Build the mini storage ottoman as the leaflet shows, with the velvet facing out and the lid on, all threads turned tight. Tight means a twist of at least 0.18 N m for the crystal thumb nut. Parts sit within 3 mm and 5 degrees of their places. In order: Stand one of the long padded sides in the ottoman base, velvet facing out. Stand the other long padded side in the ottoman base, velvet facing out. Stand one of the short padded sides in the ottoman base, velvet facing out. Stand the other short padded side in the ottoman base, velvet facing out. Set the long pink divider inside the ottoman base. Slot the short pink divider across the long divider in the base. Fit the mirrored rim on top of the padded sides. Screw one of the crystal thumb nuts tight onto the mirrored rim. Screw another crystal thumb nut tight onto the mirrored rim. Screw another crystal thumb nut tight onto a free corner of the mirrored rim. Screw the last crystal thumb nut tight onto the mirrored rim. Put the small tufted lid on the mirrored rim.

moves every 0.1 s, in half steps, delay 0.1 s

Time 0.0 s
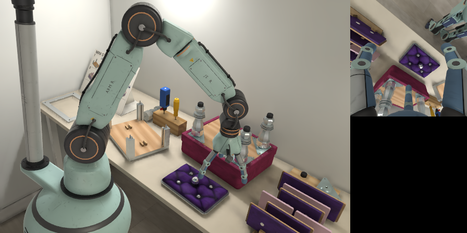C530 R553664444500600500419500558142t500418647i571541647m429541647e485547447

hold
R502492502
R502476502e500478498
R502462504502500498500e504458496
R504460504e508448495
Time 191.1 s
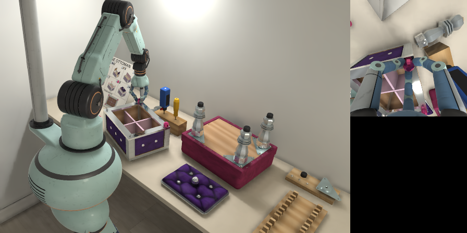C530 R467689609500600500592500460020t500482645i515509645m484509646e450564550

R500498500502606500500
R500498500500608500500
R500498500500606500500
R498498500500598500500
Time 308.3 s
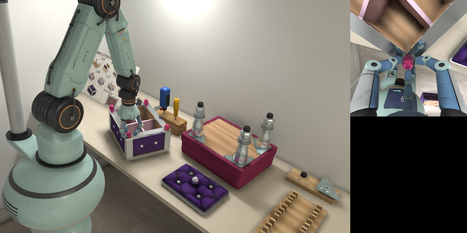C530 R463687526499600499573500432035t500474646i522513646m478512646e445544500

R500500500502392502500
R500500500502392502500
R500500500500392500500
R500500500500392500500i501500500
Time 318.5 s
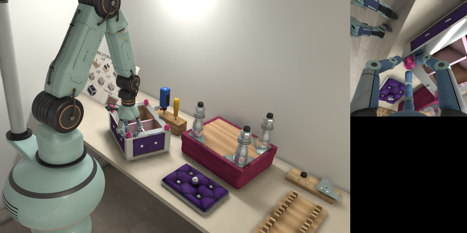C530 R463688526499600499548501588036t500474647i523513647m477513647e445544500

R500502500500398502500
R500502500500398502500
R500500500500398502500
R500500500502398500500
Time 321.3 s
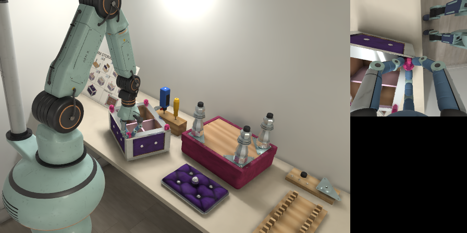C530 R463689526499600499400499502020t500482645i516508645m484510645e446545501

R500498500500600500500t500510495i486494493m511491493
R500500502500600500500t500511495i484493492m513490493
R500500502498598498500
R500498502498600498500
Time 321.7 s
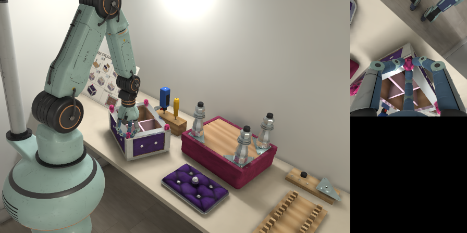C530 R463689526499600499429500570020t500482645i516508645m485510645e445545501

R500498500500598498500
R502500500500600500500
R502500500500602500500
R502498500498600498500
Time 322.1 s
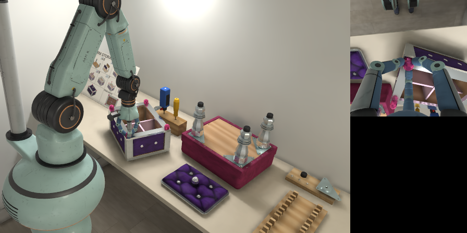C530 R463689526499600499497501600020t500482646i516507645m485509645e446545501

R500498500498598498500
R500500500500598500500i485494492m512490492
R502500500500598500500
R502498500498602498500
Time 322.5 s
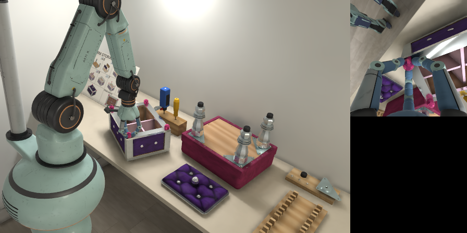C530 R463689526499600499565502576020t500481646i516507645m485509645e446545501

R500498500498600498500
R500500500500600500500
R500498500500592500500
R500498500500568498500
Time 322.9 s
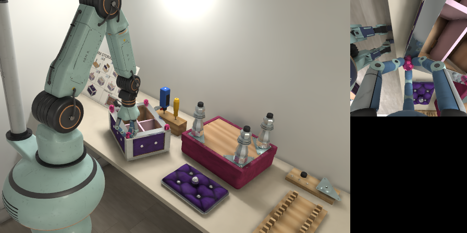C530 R463689526499600499599501511020t500481646i515507645m484509645e446545501

R500498500500544498500
R500498500500532500500t500508496i491497496m507492495
R500498500500530500500
R500498500500530500500
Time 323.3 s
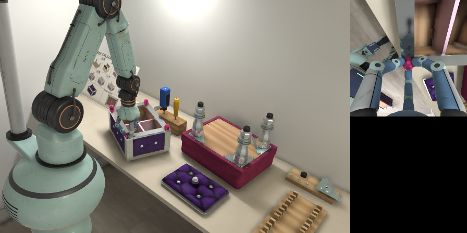C530 R463689527499600499598501482020t500481646i515508645m483509645e446545501

R500498500498530500500i492497496
R500498500498530500500
R500498500500530500500
R500498500500530500500
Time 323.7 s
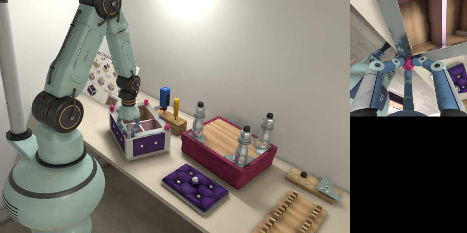C530 R463689527499600499592500460020t500481646i515508645m483509645e446545501

R498498500500530500500
R498498500500528500500
R500498500500530498500
R500498500500530498500i490495495m511490493
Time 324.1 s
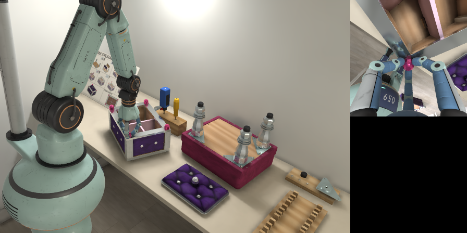C530 R463689526499600499580500441020t500482645i515508645m483509645e446545501

R500498502500530500500t500510496i488494495m512489493
R500498502500530500500t500511495i486494493m514488491
R500498502500530500500m513487491
R500498502500530500500
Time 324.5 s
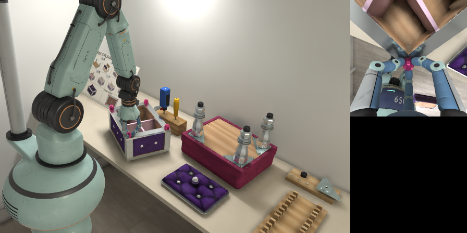C530 R463689526499600499565500424020t500482645i515507645m484510645e446545501

R500498500500528500500m513486491
R500498502500522500500i486496493m513485491
R500498502500516500500
R500498502500510500500
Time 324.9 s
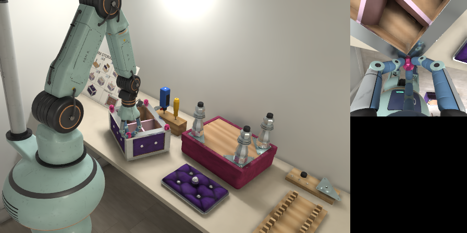C530 R463689526499600499551500414020t500482645i516506645m484511645e446545501

R500500502500510500500
R500500502500510500500i484498493m512484491
R500498502500510500500
R500498500500510500500
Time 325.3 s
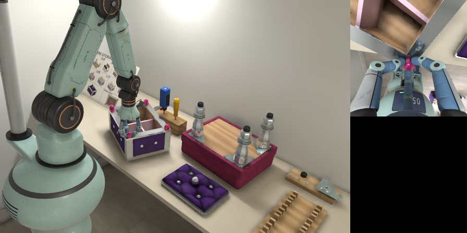C530 R463689527499600499545500411019t500483645i516506645m483508645e446545501

R500500500500510500500t500509496m514488491
R500500500500512500500
R500498500498512500500i483499493m514489491
R500498500498510500500
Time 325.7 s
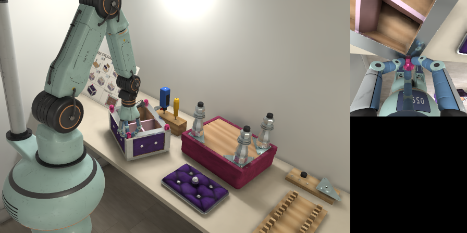C530 R463689527499600499538499407019t500483645i516506645m483507645e446545501

R500500500500510500500
R500500500500512500500
R500498500500512500500
R500500500500510500500i482500492m514488491
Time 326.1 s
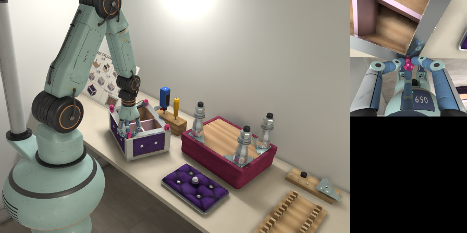C530 R463689527499600499531499405019t500483645i516506646m483508645e446545501

R500500500500510500500
R500498500500512500500
R500500500500512500500
R500500500500510500500i481501492m515487490
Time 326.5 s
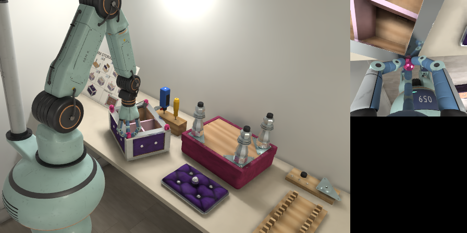C530 R463689527499600499523499403019t500483645i516506645m483509645e446545501

R500498500500512500500
R500500500500512500500
R500500500500510500500
R500500500500496500500t500508497i481502492
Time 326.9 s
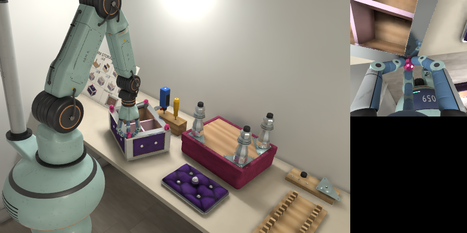C530 R463689527499600499516499401019t500483645i517506646m484509645e446545501

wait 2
R500500500500502500500i480503492
hold
Rt500504498i489500496m508492495
R500498500t500501500i499500500m501499500
Rt500498500i502501500m498501500
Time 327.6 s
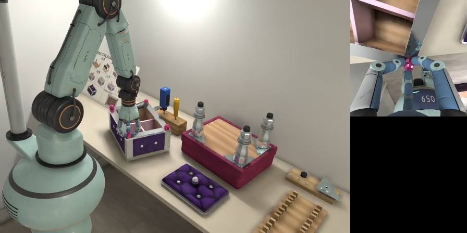C530 R463689527499600499520499402020t500483645i517506646m483510645e446545501

R500496500t500496500i503502500m497502500
R502488498500500500500t500490500i508507500m492504500
R504470498500496500500t500488500i509509500m490505500
R508462495500486500500t500491501i507507501m494504501
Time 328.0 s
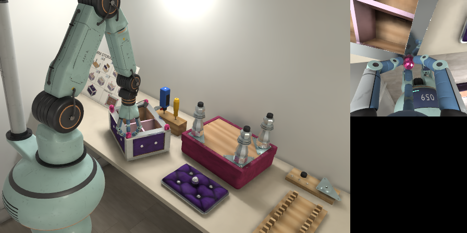C530 R463685527499600499521499402037t500473646i524511646m476513646e444543498

R519466488500472500500i503504501m497502501
R530478482500460500500
R538490479500448500500
R542498476500440500500
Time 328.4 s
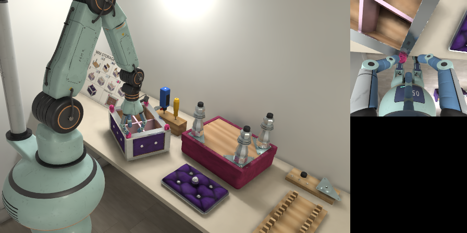C530 R469680523499600499549500413046t500469647i527515647m473515646e444540492

R546502474500436500500
R549502472500434500500
R549500472500434500500
R547500472500432500500
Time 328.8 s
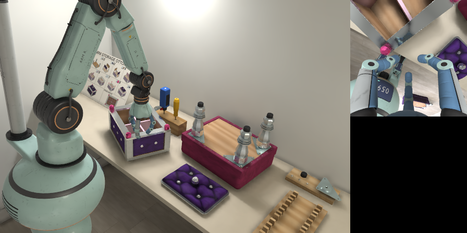C530 R480680517499600499584500446046t500469647i527515647m473515646e449541490

R547500472500430500500
R548500474500430500500
R548500474500432500500
R546500474500434500500
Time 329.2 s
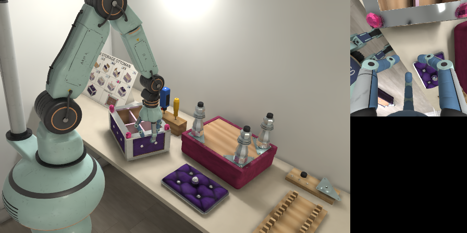C530 R490680511499600499600501495046t500469647i527515647m473515646e454542487

R547500472500432500500
R549500472500432500500
R549500472500432500500
R549500472500430498500
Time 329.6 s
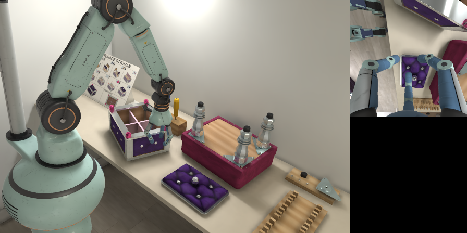C530 R501680505499600500589501545046t500469647i527515647m473515646e459544485

R549500472500430498500
R549500472500432500500
R549500472500432500500
R547500472500432500500
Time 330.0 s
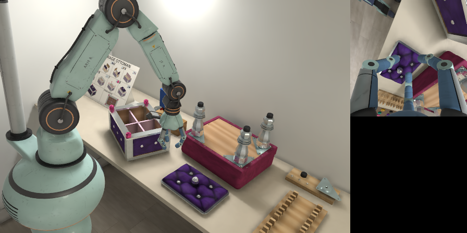C530 R511680498499600500554501584046t500469647i527515647m473515646e465546482

R546500474500434500500
R546500474500432498500
R546500474500432498500
R549500472500432500500
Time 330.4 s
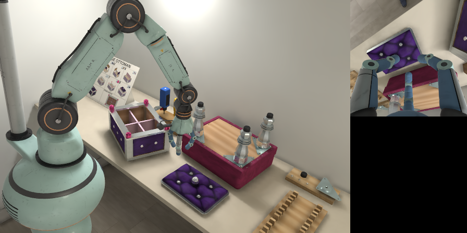C530 R522680492500600500506500600046t500469647i527515647m473515646e470549479

R549500472500432500500
R547500472500434498500
R544500474498436498500
R542504476498440500500
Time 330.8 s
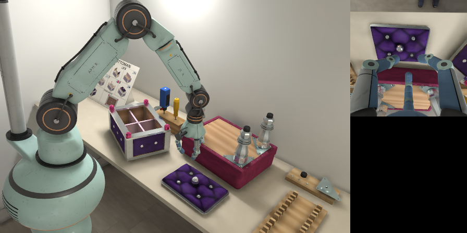C530 R532680486500600500456500590046t500469647i527515647m473515646e475552476

R536514479500448500500
R529530484500460498500
R517552491500474498500
R508564495500486500500
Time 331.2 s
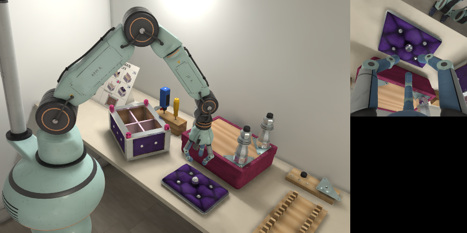C530 R539687482500600500431500572046t500469647i527515647m473515646e482558475

R504556498
R500538500
hold
R498502500
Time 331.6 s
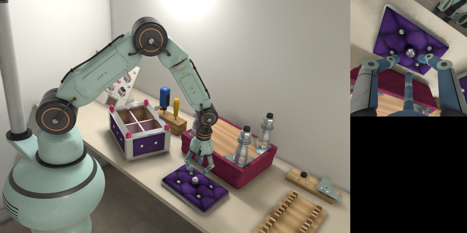C530 R539695482500600500429500571046t500469647i527515647m473515646e487563476

R500500500
hold
R500510500
R496530502
R494550501500498500500
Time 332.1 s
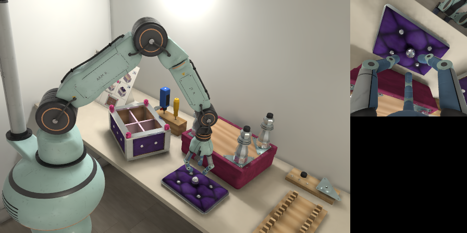C530 R539697482500600500429500571046t500469647i527515647m473515646e488565476

R494562501
R496560502
R498550502500500498500
R500534500
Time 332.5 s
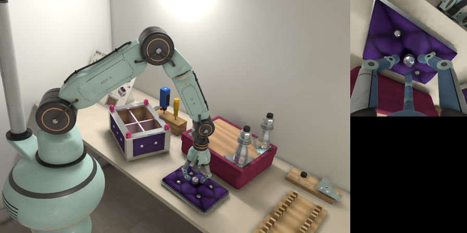C530 R538710482500600500429500570046t500469647i527515647m473515646e493573477

R500516500
hold
hold
Rt500505500i495497500m504498500
Rt500512500i489494500m510494500
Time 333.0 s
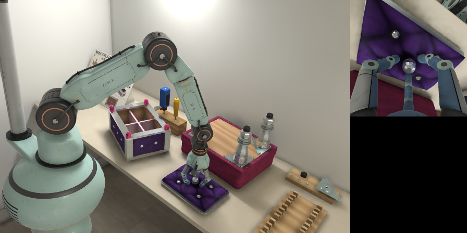C530 R538713482500600500429500570046t500469647i527515647m473515646e494575478

Rt500512500i489494500m510494500
Rt500510500m510494500
Rt500505497i491495495m507496496
Rt500513493i481489488m516491490
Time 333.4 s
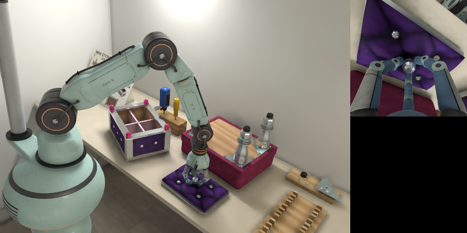C530 R538713482501600500429500570026t500480648i519511648m482510648e494575478

Rt500518490i475485483m522488485
Rt500518490i475486484m523488486
Rt500518490i475486484m523488486
hold
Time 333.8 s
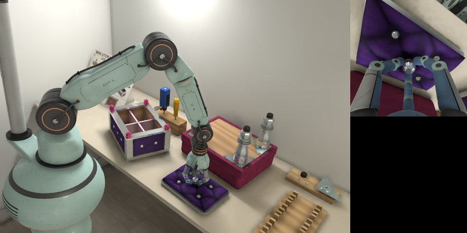C530 R538713482500600500429500570023t500481646i518510646m483509646e494575478

hold
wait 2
R500496500
hold
hold
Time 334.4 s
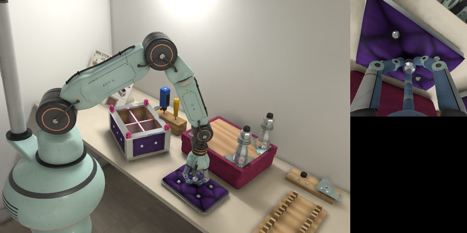C530 R538713482500600500429500570023t500481645i518510646m482509646e494575478

hold
R500472500
R500444500
R498418500
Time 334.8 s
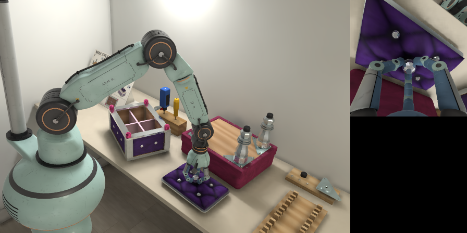C530 R538707482501600500429501570023t500481645i518510646m482509646e492570477

R498398498t500520489i472483480m527487482
R500390498t500522487i469481477m530486479
R500386500t500525485i467480474m532484476
R496394502
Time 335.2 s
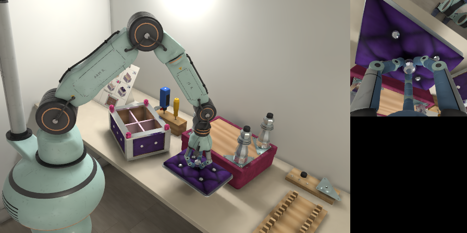C530 R538684482501600500429501570023t500482645i518510646m483509645e480556475

R491406507
R476428524500502502500
R456452542500506502500
R441474559500508500500
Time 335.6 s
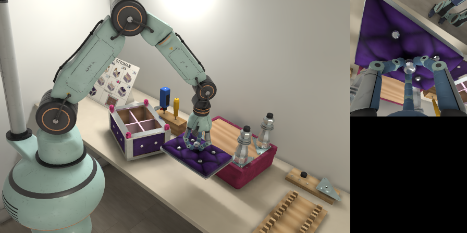C530 R532668487500600500430500572023t500482645i518510646m483509645e469547475

R432490568500508500500
R427498576500508500500
R425500580500508502500
R427498582502508502500
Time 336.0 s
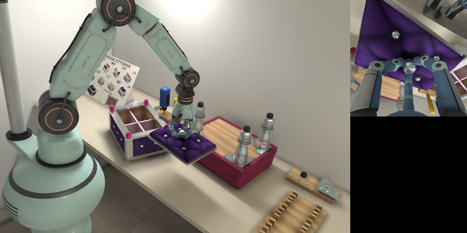C530 R517667504500600499435501576023t500482645i518510646m483509645e459543481

R431498582502510500500
R432498587500510500500
R436498587500508502500
R438498591502508502500t500524486i466480473m532485477
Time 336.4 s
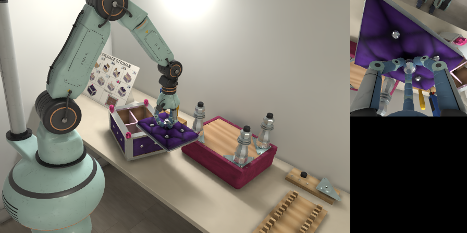C530 R502667523501600499440501580023t500482645i518510646m483509645e452542488

R440498591502510502500
R444498592502510500500
R444498596502508500500
R448498596500508502500
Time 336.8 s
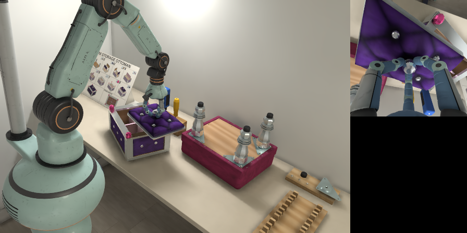C530 R489667543501600499446501584023t500482645i518510646m483510645e448543497

R449498598500510502500
R453498598502510500500
R458498597502508500500
R460500593502508502500
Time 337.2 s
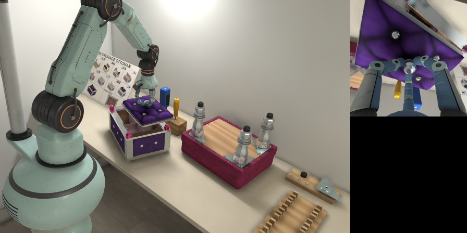C530 R478667565500600498452501588023t500482645i518510646m483510645e445549508

R465502583502508500500
R477510560
R487516535502502500500
R493510515
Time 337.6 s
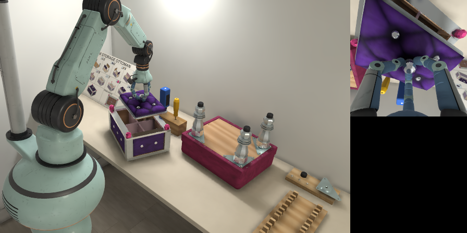C530 R473670579500600499456501590023t500482645i518510646m483510645e444554516

R498502504
hold
hold
hold
hold
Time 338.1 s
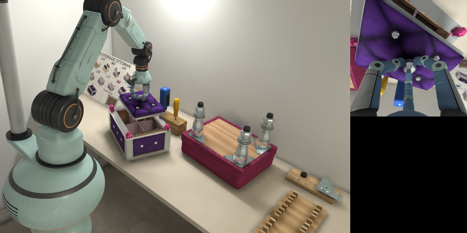C530 R472670579500600499456501590023t500482645i518510646m483510645e444555517

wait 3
R494504475500500502500
R490510449i465481472
R487518441502500502500
R488524449
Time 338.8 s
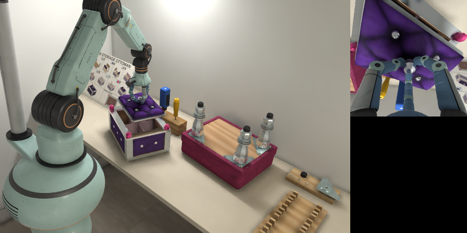C530 R471672573499600500456500590023t500482645i518510646m483510645e443551513

R493532469
R497532490
R500520500
hold
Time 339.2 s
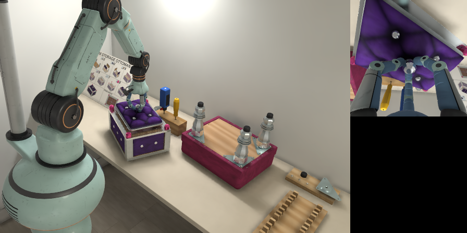C530 R469679567498600500456499590023t500482645i518510646m483510645e444553514

hold
hold
R500500500
R500502500
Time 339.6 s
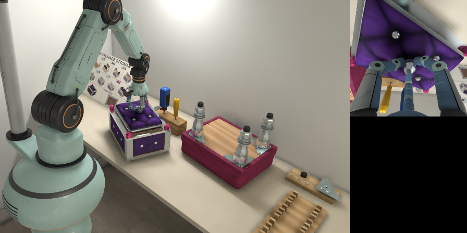C530 R470680567498600500456499590023t500482645i518510646m483510645e444553514

R500506500
R500506500
R500506500
R500506500
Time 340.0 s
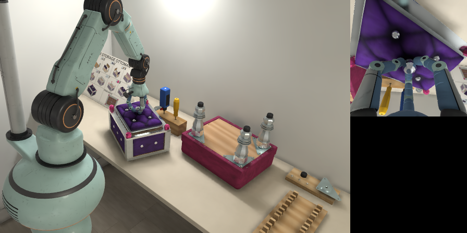C530 R470681567498600500456499590023t500482645i518510646m483510645e445554515

R500506498
R500506498
R500506500
R498506500t501523487m532486477
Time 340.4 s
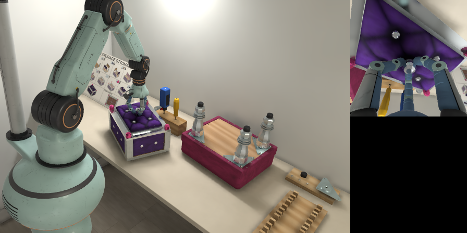C530 R470683567498600500456499590023t500482645i518510646m483510645e445554515

R500498500
hold
hold
hold
